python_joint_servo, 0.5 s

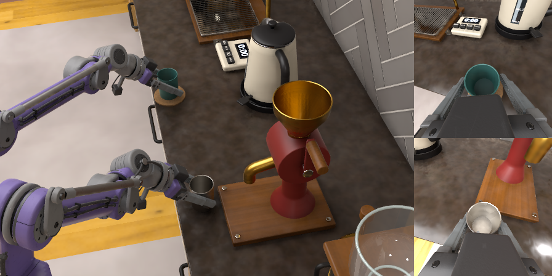R joints -12 11 127 -41 55 62, 517 -182 37, 58 -40 -71, -57 -82 0, 57. L joints 2 51 95 28 44 -41, 805 131 41, 64 -30 -71, -43 -90 0, 80. Torso joints 290. Camera -265 -761 1204, 57 41 -71, 55 -83 -4
right.servo_j([-0.215, 0.198, 2.211, -0.710, 0.967, 1.087])
right.gripper.move(0.057)
left.servo_j([0.038, 0.894, 1.659, 0.490, 0.771, -0.715])
left.gripper.move(0.080)
torso.move(0.290)

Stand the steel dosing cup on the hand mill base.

right.servo_j([-0.211, 0.157, 2.149, -0.708, 0.964, 1.084])
right.gripper.move(0.047)
left.servo_j([0.051, 0.817, 1.675, 0.501, 0.777, -0.731])
